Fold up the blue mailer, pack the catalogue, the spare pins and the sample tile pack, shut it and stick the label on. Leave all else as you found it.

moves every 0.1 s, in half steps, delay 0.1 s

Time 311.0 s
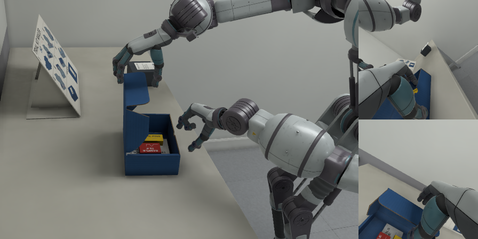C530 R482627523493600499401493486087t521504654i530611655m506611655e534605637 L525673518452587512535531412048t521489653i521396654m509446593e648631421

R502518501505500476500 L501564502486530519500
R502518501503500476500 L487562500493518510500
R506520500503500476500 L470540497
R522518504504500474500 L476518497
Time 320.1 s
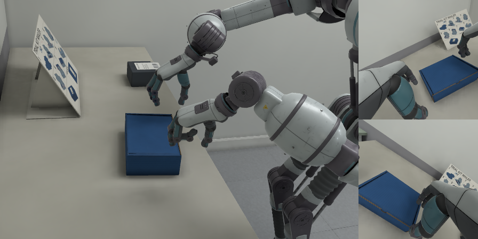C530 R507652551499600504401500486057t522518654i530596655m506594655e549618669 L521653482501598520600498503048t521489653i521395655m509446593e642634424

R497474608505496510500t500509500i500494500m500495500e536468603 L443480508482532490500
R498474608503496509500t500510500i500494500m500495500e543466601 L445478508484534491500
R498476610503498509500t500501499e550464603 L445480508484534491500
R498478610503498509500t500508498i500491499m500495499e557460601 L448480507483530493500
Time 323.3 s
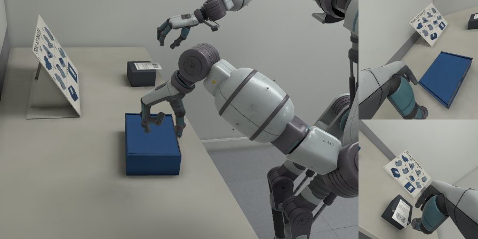C530 R502647665458590515411463474032t521532653i530584655m506585654e624566742 L504647483514599499594486470048t521489653i521395655m509446593e616628429

R508558507490500534500
R506558506489500536500
R507562504491500537500
R504568501490500541500
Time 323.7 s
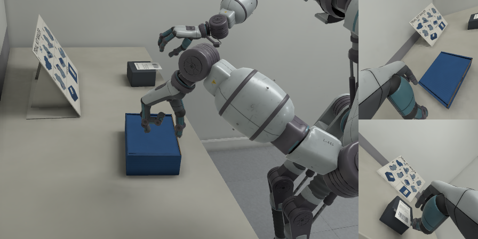C530 R503658666438578509423441478032t521532653i530584655m506585654e622572742 L504647483514599499594486470048t521489653i521395655m509446593e616628429

R496574501487500542500
R486566498489498536500e463582478
R475546492492500525500e464564481
R467526490498500514500
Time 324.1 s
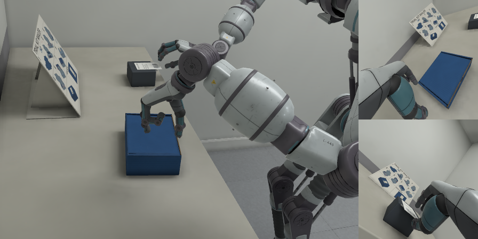C530 R500669666421561504439422483032t521532653i530584655m506585654e616586738 L504647483514599499594486470048t521489653i521395655m509446593e616628429

R466514490
R473508492
R487502496
hold
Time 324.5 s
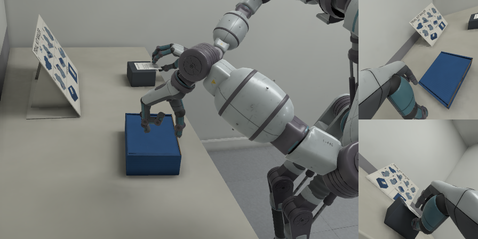C530 R494671664420559504441421483032t521532653i530584655m506585654e613591737 L504647483514599499594486470048t521489653i521395655m509446593e616628429

hold
hold
Rt500505500i500496500m500497500
Rt500506500i500495500m500495500
Rt500506500i500495500
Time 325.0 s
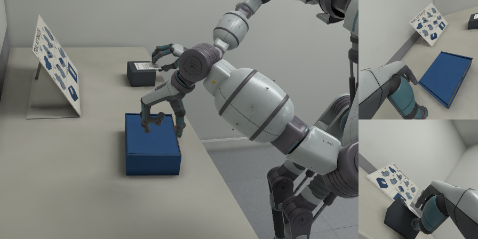C530 R494671664420559504441421483029t521534653i530582655m506583654e613590737 L504647483514599499594486470048t521489653i521395655m509446593e616628429

Rt500505500i500495500m500495500
Rt500505500i500495500m500495500
Rt500504500i500495500m500495500
Rt500505500i500495500m500495500
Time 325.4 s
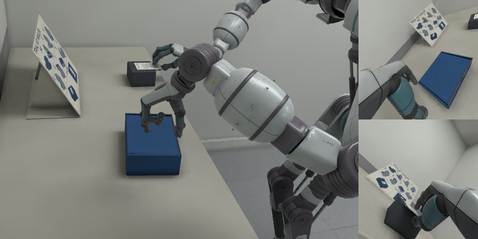C530 R494671664420559504441421483016t521540653i530576655m506577654e613590737 L504647483514599499594486470048t521489653i521395655m509446593e616628429

Rt500505500i500495500m500495500
Rt500505500i500494500m500495500
Rt500505500i500494500m500495500
Rt500505500i500494500m500495500
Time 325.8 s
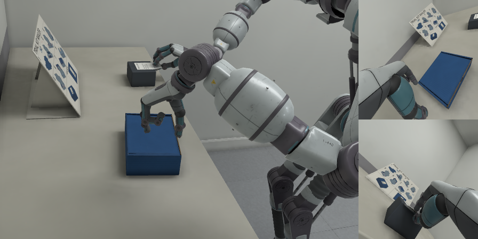C530 R494671664420559504441421483004t522546654i530570655m506571654e613590737 L504647483514599499594486470048t521489653i521395655m509446593e616628429

Rt500500499i500499499m500495500
Rt500503499i500496499m500500499
Rt500506498i500494498m500500499
Rt501510497i500491497m500500499
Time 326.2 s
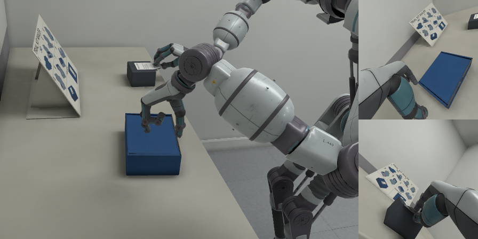C530 R494671664419559504441421483001t521546653i530569655m506567654e613590737 L504647483514599499594486470048t521489653i521395655m509446593e616628429

Rt501510497m500498499
hold
Ri499491497
hold
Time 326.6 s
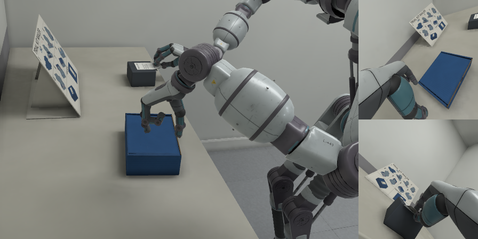C530 R494671664419559504441421483000t521549653i530569655m506567654e613590737 L504647483514599499594486470048t521489653i521395655m509446593e616628429

Rt501507498
hold
R498494499
R496480499
R494466498
R494456498
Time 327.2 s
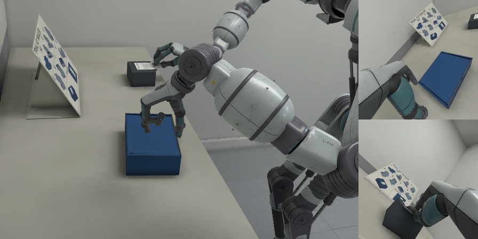C530 R494669664420559504441421483000t522550653i530567655m506567654e613589737 L504647483514599499594486470048t521489653i521395655m509446593e616628429

R496444499
R498434499
R499424498
R497422495
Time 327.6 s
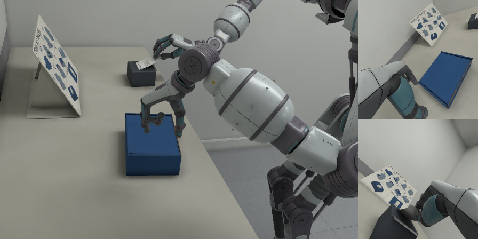C530 R493657664420559504441421483000t522550653i530566655m506568654e616582739 L504647483514599499594486470048t521489653i521395655m509446593e616628429

R497428474m500497499
R498444443500502500500
R501466413
R501482394500504500500e447556475
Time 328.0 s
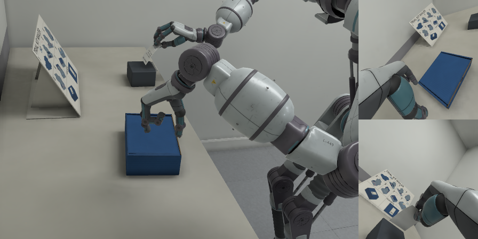C530 R493643656420560505441421483000t522550653i530566655m506567654e615581739 L504647483514599499594486470048t521489653i521395655m509446593e616628429

R501494385500504500500e434570463
R501498381500504500500e428578455
R502500384500504500500e430582449
R502500384e428584441
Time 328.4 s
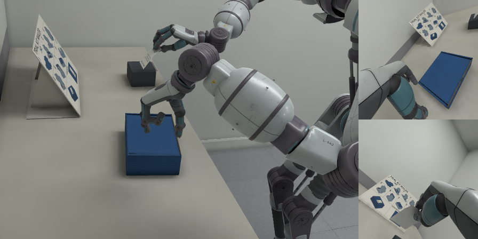C530 R493642633420560507440421485000t522550653i530566655m505567654e601596731 L504647483514599499594486470048t521489653i521395655m509446593e616628429

R502500384499504502500e426584434
R502500384e427584423
R502502384500504500500e429582416
R502500384500504500500e430578408
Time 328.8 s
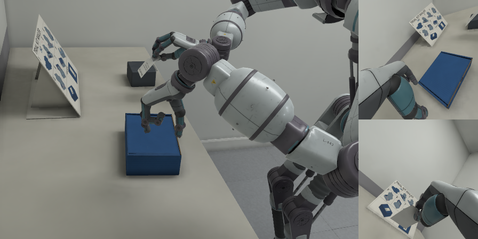C530 R493642609420559509440421487000t522550653i530566655m505567654e586613716 L504647483514599499594486470048t521489653i521395655m509446593e616628429

R503502382500504500500e432574402 L500500500
R502506384e438570395
R502506384502504501500e443566391
R502506384e449560386
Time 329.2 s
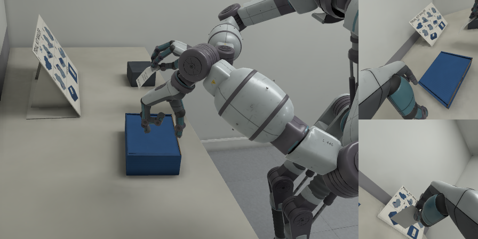C530 R494642586420560511440421488000t522550653i530566655m505567654e573628695 L504647483514599499594486470048t521489653i521395655m509446593e616628429

R502508384500504500500t500506498m501496498e452554383
R502508384e458548383
R504510384500504500500e463544380
R504510384e468538379
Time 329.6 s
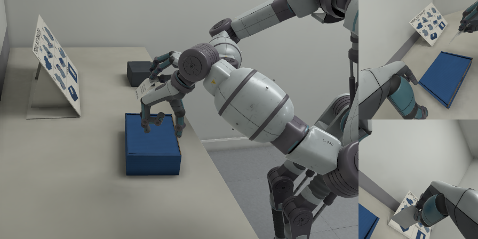C530 R494644562421560513439421490000t522550653i530566655m506567654e565638670 L504647483514599499594486470048t521489653i521395655m509446593e616628429

R502510384499504502500e474532379
R502510384e478528378
R504510384500502500500e485522378
R504512384500502500500e489518379
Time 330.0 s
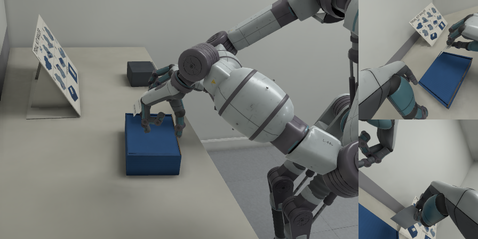C530 R495646538421559515439421491000t522550653i530566655m506567654e560644645 L504647483514599499594486470048t521489653i521395655m509446593e616628429

R501506408500502500500e494510404
R501504454e498504451
hold
R501498504
